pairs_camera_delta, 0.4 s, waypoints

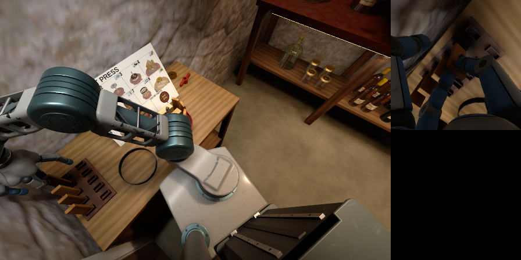R -533 169 564, -9 55 83, 68 -58 46, 128, tips 0 -60 157, 13 0 160, 0 87 157, -13 0 160. Base. Camera 739, 0 -47 -88

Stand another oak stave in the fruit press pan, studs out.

position x=+58 y=-63 z=+3 rotation rx=+0.1 ry=+5.0 rz=+7.8 grip=+1 thumb thumb_x=+0 thumb_y=+1 thumb_z=+0 index index_x=-12 index_y=+0 index_z=-6 middle middle_x=+0 middle_y=+1 middle_z=+0 ring ring_x=+14 ring_y=+0 ring_z=-7 | base forward=+0 left=+0 turn_left=+0.0
